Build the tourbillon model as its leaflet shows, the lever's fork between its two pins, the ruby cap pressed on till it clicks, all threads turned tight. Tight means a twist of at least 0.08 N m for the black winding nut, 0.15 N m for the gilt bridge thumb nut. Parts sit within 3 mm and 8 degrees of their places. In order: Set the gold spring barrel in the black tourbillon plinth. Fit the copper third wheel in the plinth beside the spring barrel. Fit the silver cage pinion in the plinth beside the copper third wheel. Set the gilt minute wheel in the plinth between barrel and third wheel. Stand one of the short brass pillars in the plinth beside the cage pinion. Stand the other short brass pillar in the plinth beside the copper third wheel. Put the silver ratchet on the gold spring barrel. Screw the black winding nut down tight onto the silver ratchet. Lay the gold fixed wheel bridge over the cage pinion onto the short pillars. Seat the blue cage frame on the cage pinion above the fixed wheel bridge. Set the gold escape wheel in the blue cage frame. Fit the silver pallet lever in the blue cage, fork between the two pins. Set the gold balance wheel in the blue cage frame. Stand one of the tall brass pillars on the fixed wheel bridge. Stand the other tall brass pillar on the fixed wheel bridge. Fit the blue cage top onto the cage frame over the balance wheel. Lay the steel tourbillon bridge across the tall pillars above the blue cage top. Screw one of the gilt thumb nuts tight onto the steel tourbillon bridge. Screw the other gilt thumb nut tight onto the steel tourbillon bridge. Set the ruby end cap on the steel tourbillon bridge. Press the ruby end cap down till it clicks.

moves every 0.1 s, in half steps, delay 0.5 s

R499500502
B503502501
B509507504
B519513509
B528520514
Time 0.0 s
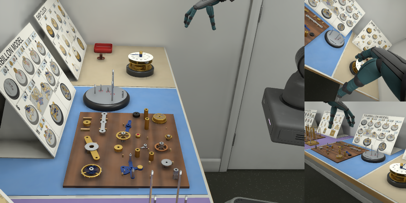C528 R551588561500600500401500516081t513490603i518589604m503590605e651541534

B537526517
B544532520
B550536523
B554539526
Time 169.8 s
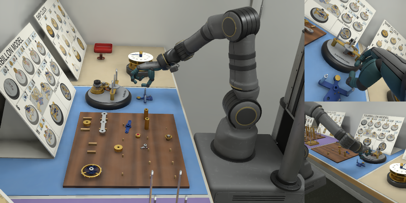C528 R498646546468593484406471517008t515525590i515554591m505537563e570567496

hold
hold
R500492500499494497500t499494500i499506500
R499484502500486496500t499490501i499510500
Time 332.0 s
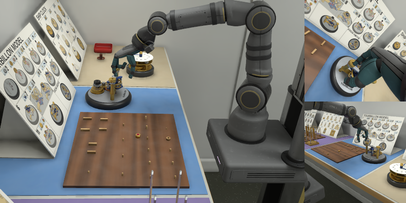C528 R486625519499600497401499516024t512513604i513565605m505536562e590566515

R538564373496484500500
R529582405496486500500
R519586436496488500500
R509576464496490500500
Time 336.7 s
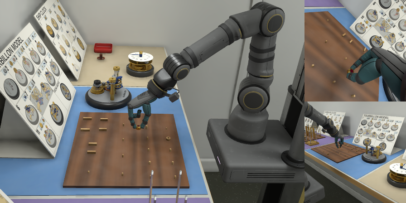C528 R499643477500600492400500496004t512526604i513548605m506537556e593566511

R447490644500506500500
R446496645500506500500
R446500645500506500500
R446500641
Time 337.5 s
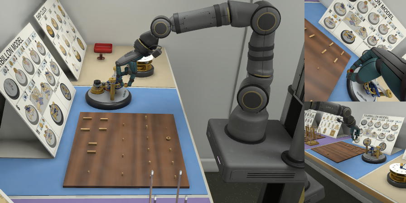C528 R485625514501600491400501501004t513526604i513548605m506538553e587566517

R486516536
R494512515
hold
R499504502
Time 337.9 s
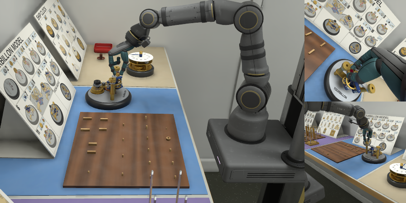C528 R477625534501600491400501503004t513526604i513548605m506538553e578569523

hold
hold
hold
hold
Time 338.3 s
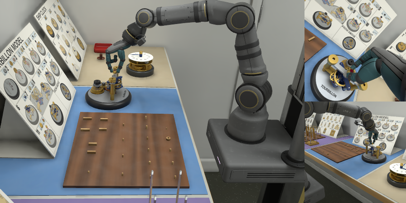C528 R475627540500600491400500504004t513526604i513548605m506538553e576570526

hold
hold
R501500498
hold
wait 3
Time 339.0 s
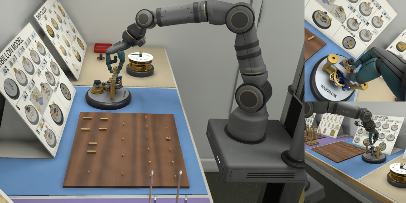C528 R475628540499600491400500505004t513526604i513548605m506538553e576570526

hold
R497500501
R497502501
R497504501
R499506502
R499508502
R499508502
R499508502
R500506500t503512496i502489496
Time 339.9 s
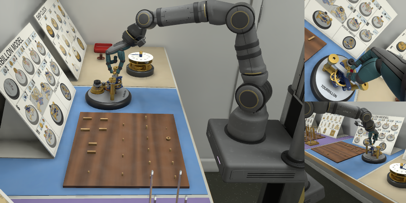C528 R475628540499600491400500505004t513526604i513548605m506538553e576570526

R500504500
hold
hold
Rt501506498i501494498
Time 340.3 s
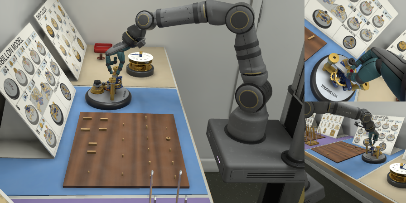C528 R475629540500600491400500505004t513526604i513548605m506538553e576570526

Rt499500500i500499500
R500498500t500499500i500501500
Rt500499500i500501500
Rt501498500i500502500
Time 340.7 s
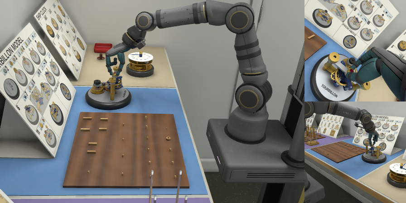C528 R475630540499600491400500505004t514526604i513548605m506538553e576570526

R498498499503500499500t501497500i500503500
R498492499512500499500t500495500i500507499m500499504
R498484499519500498500t499497500
R496480498518500500500t499500500m500499507
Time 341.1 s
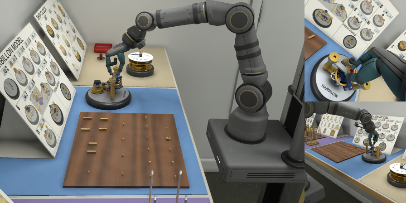C528 R475630540499600491400500505006t514525604i513550606m506538553e576570526

R496478500512500499500t499501500
R488484501i499500500m500500505
R480490503
R476498503
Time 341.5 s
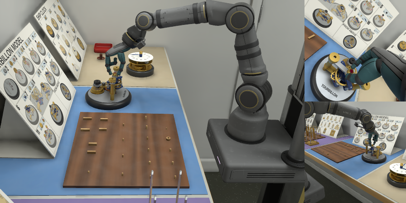C528 R475630540500600492400500505011t514522604i513553606m506537553e576570526

R476502503
R483506503
R490508502
R495510502
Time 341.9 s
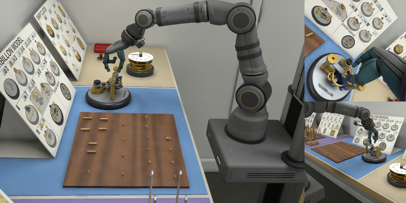C528 R475626540500600500400500505013t513521604i513558605m506536560e576570524

R497510501
R499512502
R500512500
R500514500
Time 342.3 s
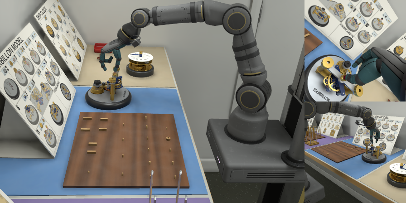C528 R471626541500600500400500505013t513521604i512557605m506536562e573571526

R499516502
R497516501
R497516501
hold
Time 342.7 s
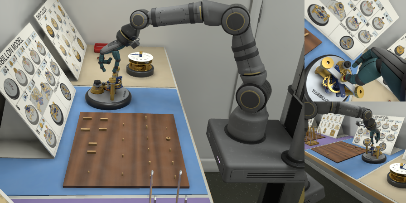C528 R471628541500600500400500505013t513521604i512557605m506536562e573571526

hold
R497506501t499492501i500505500
R497494501t499491501
R500470500t499490501
R503440499t500490501
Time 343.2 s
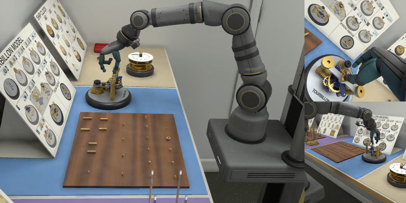C528 R471628541500600500400500505012t513522604i512557605m506536562e572571526

R507406499t500497500
R515386497t500502500
R532392494t500503499
R550410490
R552452491
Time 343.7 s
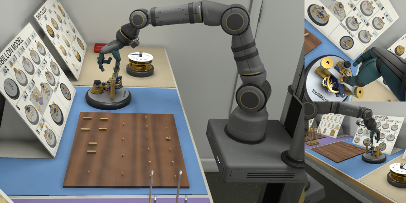C528 R471626541501600500400501505022t512514605i512562605m506536562e572571526

R543488491t500501500
R527508496
hold
hold
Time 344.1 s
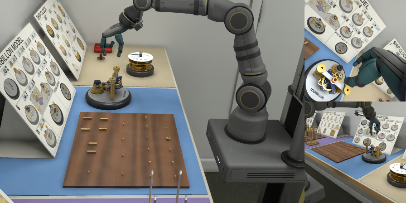C528 R475609540500600500400500505022t512515604i512562605m506536562e577569524

hold
hold
hold
hold
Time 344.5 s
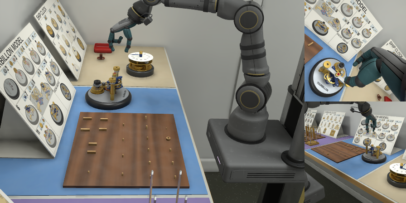C528 R480607539500600500400500505021t512516604i512562605m506536562e581568522

hold
hold
hold
hold
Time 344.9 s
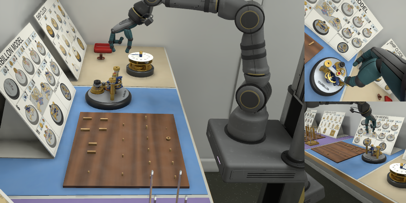C528 R480607539500600500400500505021t512516604i512562605m506536562e582568521

hold
hold
hold
hold
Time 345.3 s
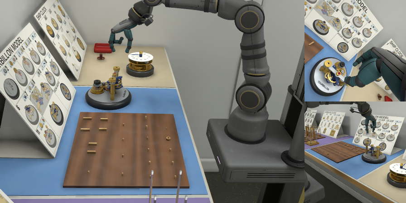C528 R480607539500600500400500505021t512516604i512562605m506536562e582568521

done
